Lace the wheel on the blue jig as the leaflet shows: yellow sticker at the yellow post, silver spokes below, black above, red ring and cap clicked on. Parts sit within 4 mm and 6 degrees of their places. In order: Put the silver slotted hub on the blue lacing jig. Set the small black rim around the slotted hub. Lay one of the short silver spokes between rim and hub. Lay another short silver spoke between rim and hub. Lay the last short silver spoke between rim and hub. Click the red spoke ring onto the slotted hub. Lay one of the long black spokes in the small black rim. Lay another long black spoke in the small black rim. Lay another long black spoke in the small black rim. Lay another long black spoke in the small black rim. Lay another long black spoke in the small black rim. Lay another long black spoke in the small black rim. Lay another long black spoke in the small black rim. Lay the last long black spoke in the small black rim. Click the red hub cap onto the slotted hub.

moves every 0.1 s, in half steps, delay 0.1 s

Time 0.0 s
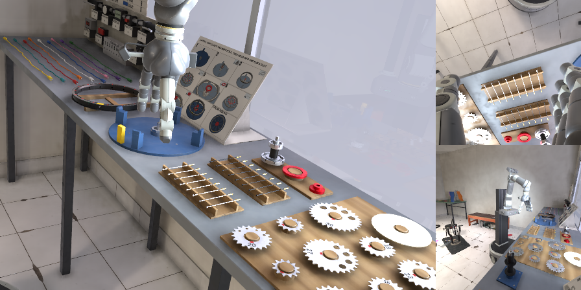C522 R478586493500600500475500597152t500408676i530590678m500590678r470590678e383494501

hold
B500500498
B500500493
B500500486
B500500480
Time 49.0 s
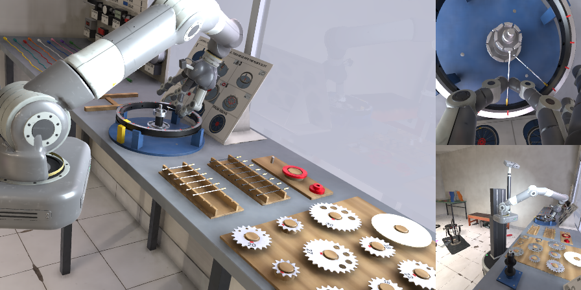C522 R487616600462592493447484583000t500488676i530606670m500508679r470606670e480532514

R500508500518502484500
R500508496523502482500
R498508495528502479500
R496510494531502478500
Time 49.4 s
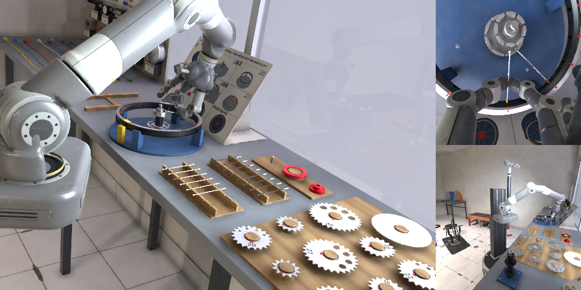C522 R488618601473596505445480581000t500488676i530606670m500508679r470606670e479524506

R494510493531500478500
R498510495530500480500
R497510497528500481500
R498510495525498482500
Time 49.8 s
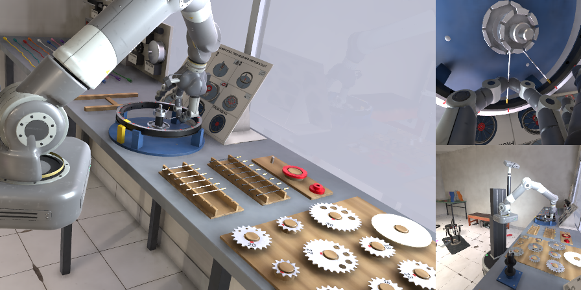C522 R487620600488596527442471576000t500488676i530606670m500508679r470606670e476512494

R499508497522498483500
R501508498517500485500
R499506497509500489500
hold
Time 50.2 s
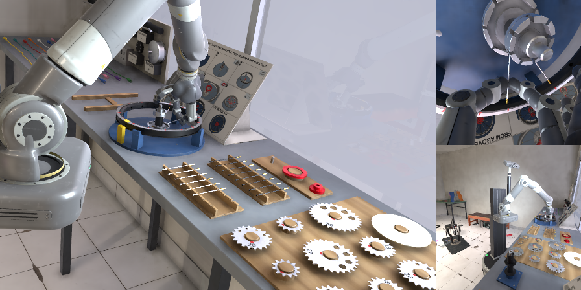C522 R487622600500591542438467571000t500488676i530606670m500508679r470606670e471507489

hold
hold
hold
Rt500503499m500494497
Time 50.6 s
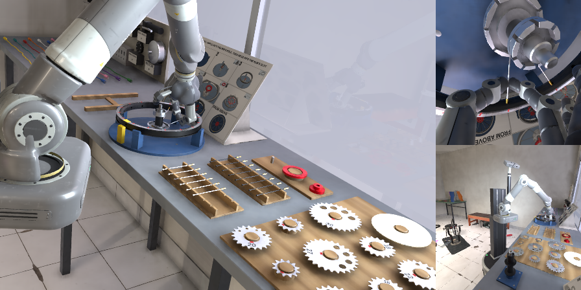C522 R487623600502590543437468570000t500488676i530606670m500508679r470606670e470506489

Rt500501500m500498499
Rt500499500m500501500
Rt500498500m500502500
Rt500496500m500503500
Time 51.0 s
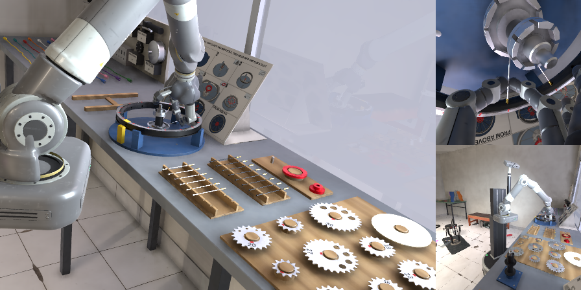C522 R487623600502590543437468570000t500487676i530606670m500510679r470606670e470506489

Rt500496500m500503500
Rt500498500i500503498m500504500r500503498
Ri500511493r500511493
R500496500i500513491r500513491
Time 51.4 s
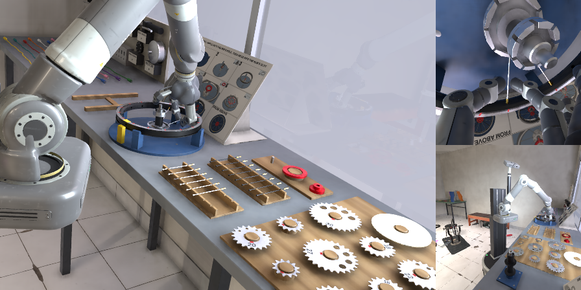C522 R487623600502590543437468570006t500484676i530607669m500513679r470607669e470506489

R500482500i500512491r500512491
R500462500i500509493m500500499r500509493
R502434494497500501500r500506495
R507416483493502501500i500504497
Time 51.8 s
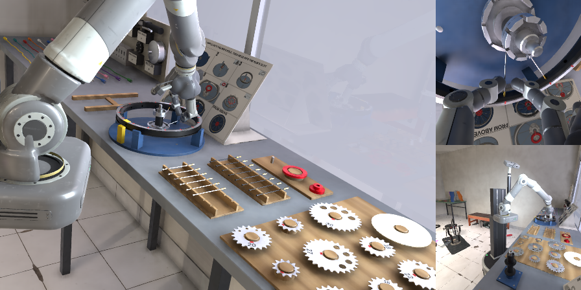C522 R487617600502590543437468570007t500484676i530622659m500514678r470622659e469505487

R516428448490502504500
R526452409488502503500r500501499
R531478385490502504500
R532494379490502504500
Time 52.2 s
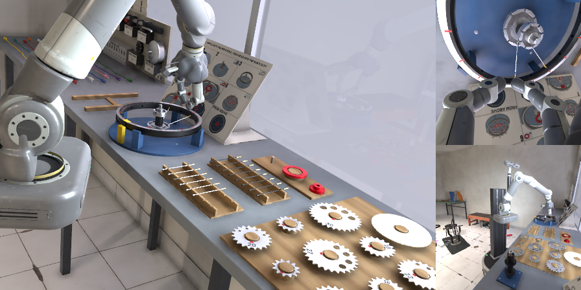C522 R491603585501593536438472573007t500484676i530625657m500514678r470624657e463498477

R534500380488500503500
R534502378487500505500
R534504378489502506500
R534506380490502504500
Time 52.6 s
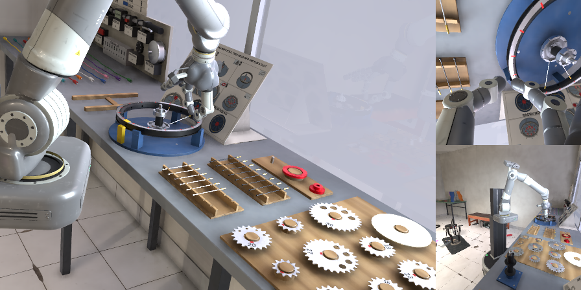C522 R498603559499595530439476576007t500484676i530625657m500514678r470624657e455492464

R532512379488502503500
R532518379488502503500
R534524380488500503500
R534528380488500503500
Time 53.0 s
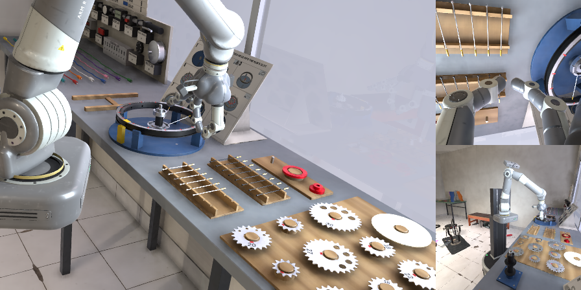C522 R506606533497597523441480578007t500484676i530625657m500514678r470624657e447489458

R533530381488500503500
R531532385488500503500e513504475
R528542397488502503500e528510470
R523556416488502503500
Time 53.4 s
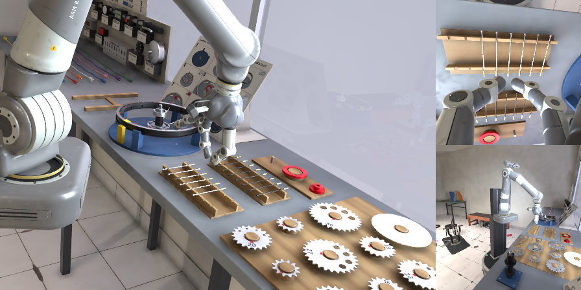C522 R512612508495599515441484579007t500484676i530625657m500514678r470624657e446489453

R511566453
R504568484494500499500
R499552497496500500500
R497532501
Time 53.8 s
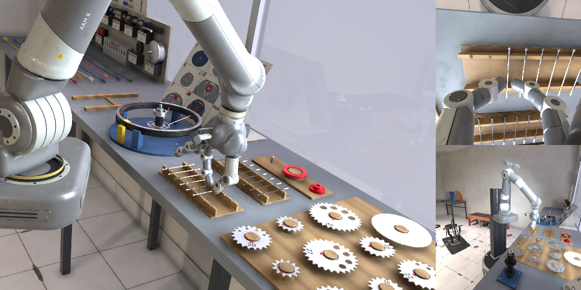C522 R515626499493599510442487580007t500484676i530625657m500514678r470624657e457493448

R498514499
hold
hold
R500500500t500505500m500497500
Rm500496500
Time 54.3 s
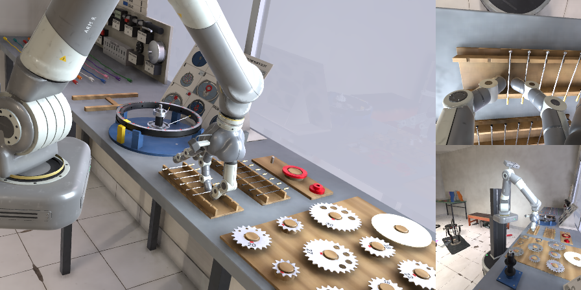C522 R515629499493599510442488580007t500484676i530625657m500514678r470624657e460495448

Rt500505500m500496500
Rt500505500m500496500
Rt500501500m500499500
Rt500503498i500498501m500496498r500498502
R500498500t500504498i500495504m500494497r500494505
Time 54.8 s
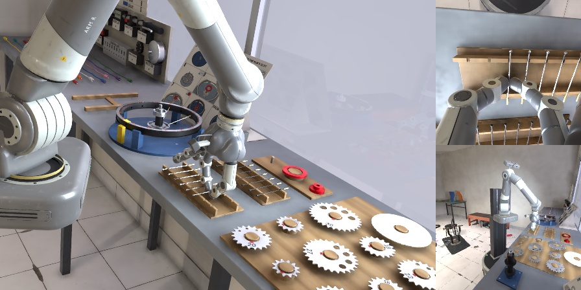C522 R515629499493599510442488580000t500488677i530625657m500511678r470624657e460495448

R500486500t500505498i500493506m500493498r500493506
R500468500i500492506m500494498r500492506
R498440506499508502500i500492506r500492506
R493422521498518504500i500492505r500492506
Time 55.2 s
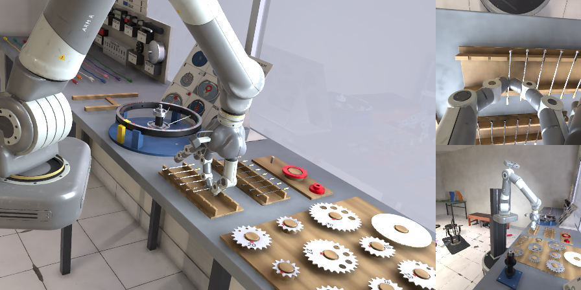C522 R515626499493599510442488580000t500489676i530618663m500510678r470618663e457493448

R484428558498524506500i500492505r500493505
R474444593498528510500i500493505r500493504
R468458612498528510500
R465466613499526508500
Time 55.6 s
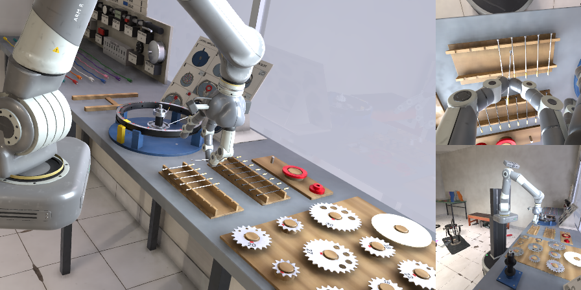C522 R511610511491599510457487589000t500489676i530608669m500510678r470608669e450490454

R465470613501526509500
R466476611501526509500
R467484608501526507500
R466492605503524508500
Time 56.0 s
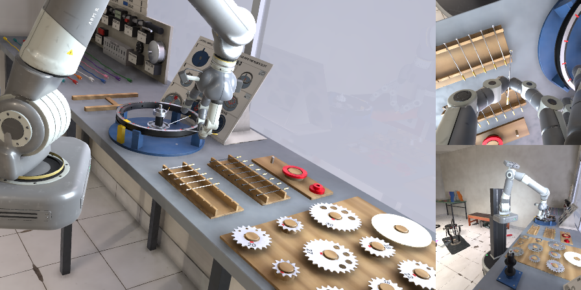C522 R503603539486598511479486597000t500489676i530606671m500510678r470606670e457493463

R465496603503524508500
R468500601504524506500
R467502599504522506500
R468502597504522506500
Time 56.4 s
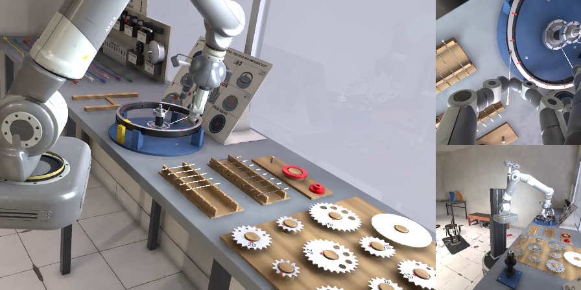C522 R496603559484598514496485599000t500489676i530606671m500510678r470606670e463497470

R469504598504524506500
R471508594505522509500
R485530567506516522500
R500550537507510534500
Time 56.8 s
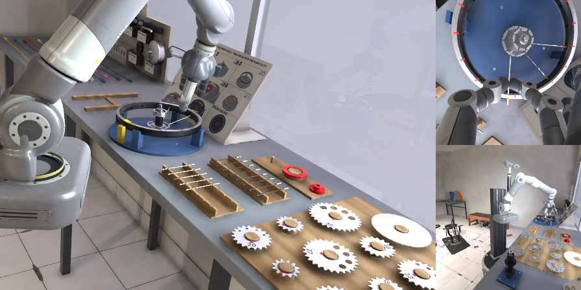C522 R489604581481596518514484598000t500489676i530606671m500510678r470606670e469502482

R512552514507504525500
R511536500504500510500
R503518497503500503500
hold
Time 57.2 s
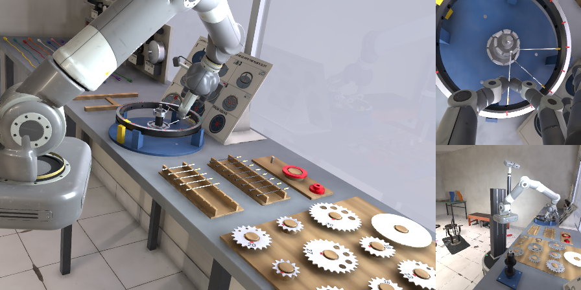C522 R489613586466591522521485597000t500489676i530606671m500510678r470606670e480512485

hold
hold
R504502495501500498500
R509504495500500496500
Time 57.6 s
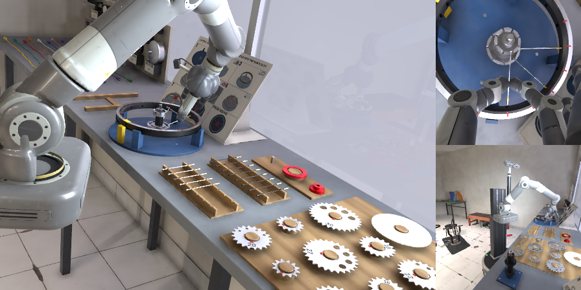C522 R489614586465591523521484596000t500489676i530606671m500510678r470606670e481512485

R509506495499500493500
R507506499498500488500
R504506500501500483500
R500506500501500477500
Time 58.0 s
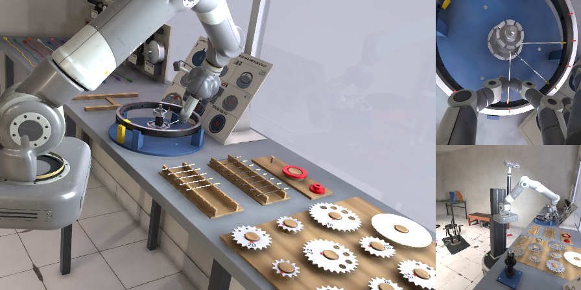C522 R491616585470593522521484596000t500489676i530606671m500510678r470606670e479511485

R497510497503502468500
R494512498504502465500
R492510499507502464500
R492510499507502464500
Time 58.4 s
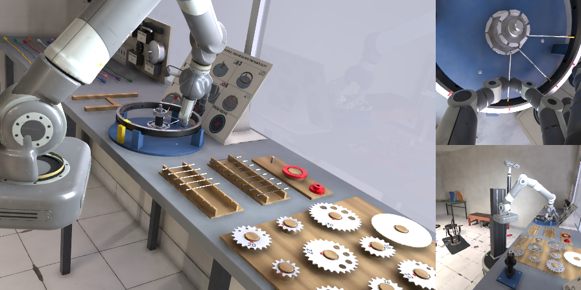C522 R491618585491597524517478596000t500489676i530606671m500510678r470606670e469504486

R493510497507500464500
R494510498506498466500
R496510498504498469500
R496510500505500474500
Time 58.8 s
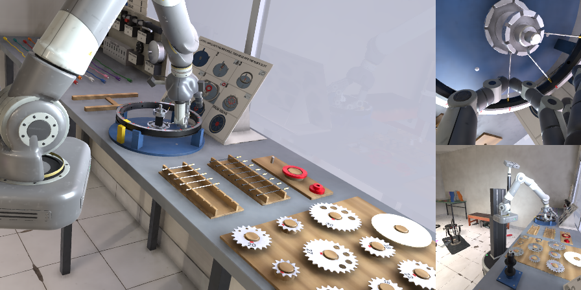C522 R490620585516594529510469595000t500489676i530606671m500510678r470606670e456498487

R496506500502500479500
R498504499498500484500
R501502498498500490500
hold
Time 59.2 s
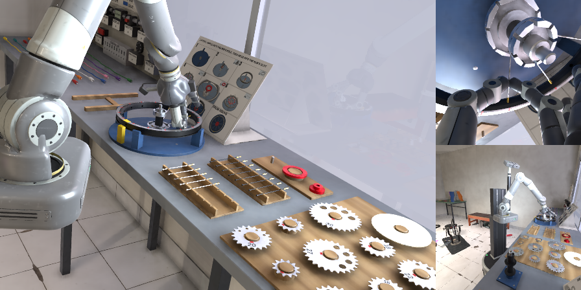C522 R490622585530590530505467594000t500489676i530606671m500510678r470606670e447496491

hold
hold
hold
Rt500502500m500496499
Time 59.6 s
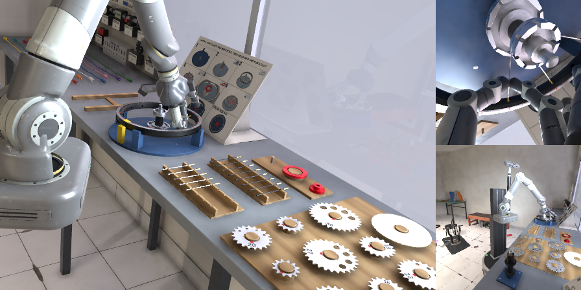C522 R490622584532590530504467594000t500489676i530606671m500510678r470606670e447496491

Rt500501500m500499500
Rt500498500m500502500
Rt500497500m500503500
Rt500496499m500503499
hold
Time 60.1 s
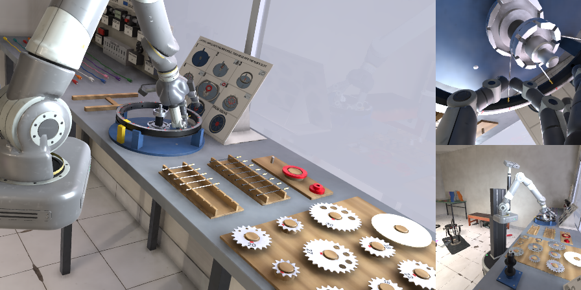C522 R490622584532590530504467594001t500488676i530606671m500512678r470606670e447496491

Rt500497500i500509494m500501500r500509494
Ri500514490r500514491
R500492500i500514490r500515490
R500476500i500510492r500509493
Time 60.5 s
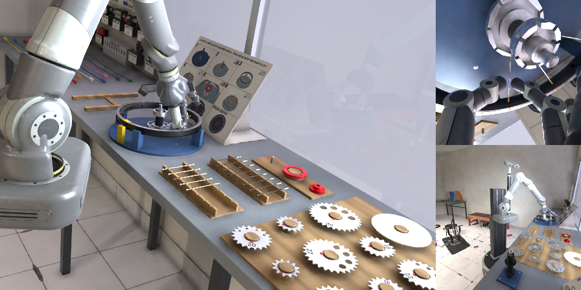C522 R490622584532590530504467594007t500485676i530613666m500514678r470613666e447496491

R501452498499494502500i500506495r500505496
R502428494498488506500i500503497r500503497
R508426477494482508500
R516444446493478510500
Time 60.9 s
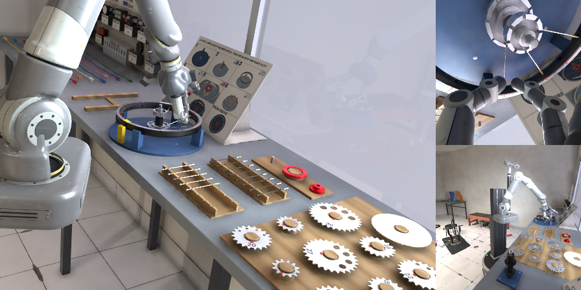C522 R490612584529591531501468595007t500484676i530622659m500514678r470624657e445494485

R522462422493478510500i500504496r500504496
R528480403492478509500r500505496
R531494391492476509500
R531502385489476511500
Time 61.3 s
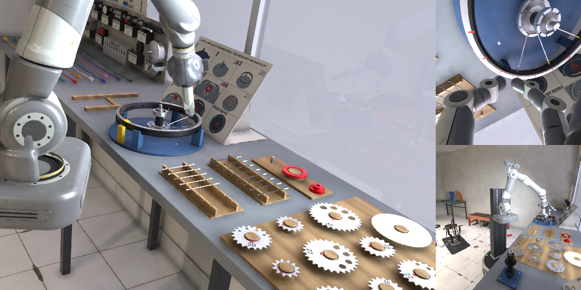C522 R494603569518594530486472595007t500484676i530621660m500514678r470622660e442489472

R531504385489478511500r500501499
R531510385490476509500
R531516385490476509500
R531522387488478508500
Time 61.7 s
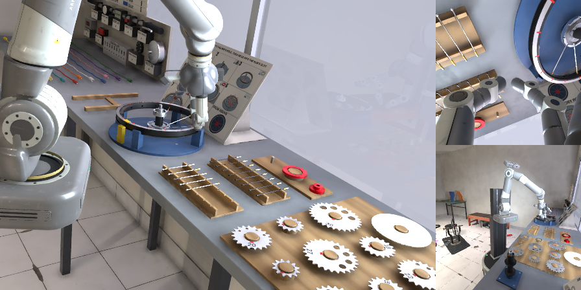C522 R501604544507596526470477593007t500484676i530622660m500514678r470625657e436487464

R531530387486478507500
R529534391487476505500
R527538394489476506500
R522550412487478505500
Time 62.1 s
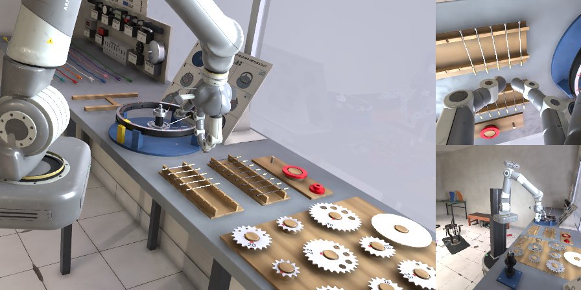C522 R507610520499598519455482588007t500484676i530622660m500514678r470625657e438488461

R518564436488478503500
R510568465490484502500
R503562488e555516493
R499544497498498499500
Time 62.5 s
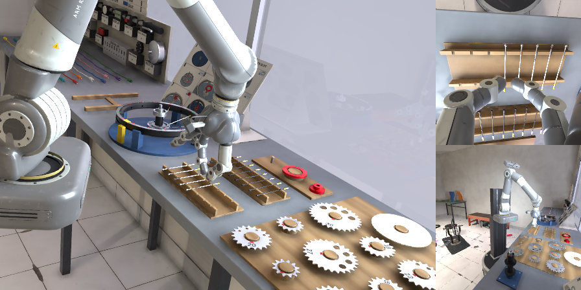C522 R511622505493599511442487581007t500484676i530622660m500514678r470625657e450490459

R500526500
R498512499
R498504499
hold
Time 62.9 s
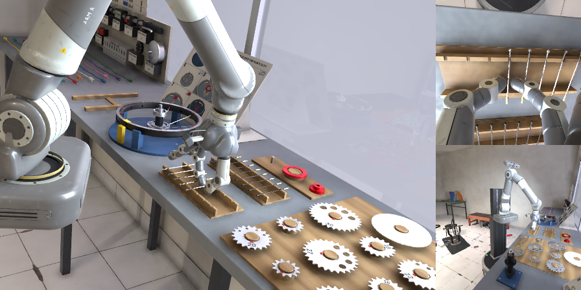C522 R511629505493599511441487580007t500484676i530622660m500514678r470625657e456492458

hold
hold
Rt500505500i500503497m500495500
hold
Rt500505500m500495500
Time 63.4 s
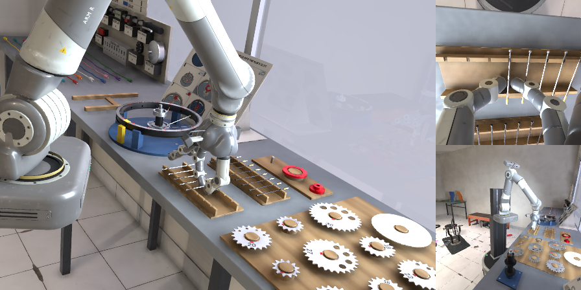C522 R511629505493599511441487580006t500485676i530622660m500514678r470625657e456492458

Rt500502499m500498499
Rt500503498i500501499m500493497r500497503
Rt500503498i500498502r500493506
R500492500t500504499i500496503r500493506
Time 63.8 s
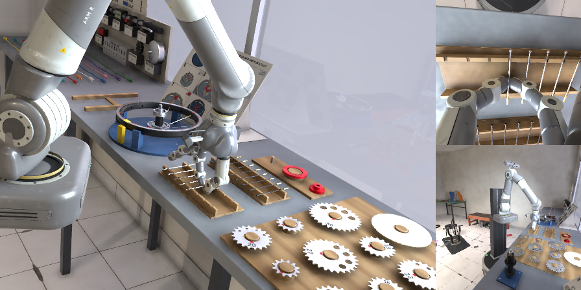C522 R511629505493599511441487580000t500488676i530620661m500510678r470624657e456492458

R500478500t500504499i500496503r500493505
R498454504499510502500r500494505
R496430509498528504500i500495503r500494505
R486422533497546507500i500495503r500494504
